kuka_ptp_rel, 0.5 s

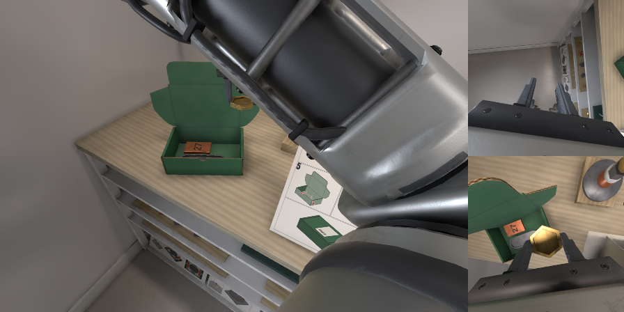R joints 124 -19 123 93 -120 -59 -10, 483 -401 228, 15 -17 -97, -76 -65 -1, 56. L joints 93 46 -82 122 76 -92 75, 434 149 225, 38 0 -93, 0 -100 0, 39. Torso joints 468. Base. Head -40 42. Camera 104 -54 488, 57 -48 -67, -64 -77 0

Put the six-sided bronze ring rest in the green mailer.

R: PTP_REL {A1 -13.20, A2 3.18, A3 3.57, A4 -11.79, A5 5.80, A6 8.46, A7 -1.34}
R: GRIP(46.2)
L: PTP_REL {A1 -0.11, A2 0.04, A3 -0.08, A4 0.07, A5 -0.15, A6 0.10, A7 0.04}
SET_torso({t1 1.0})
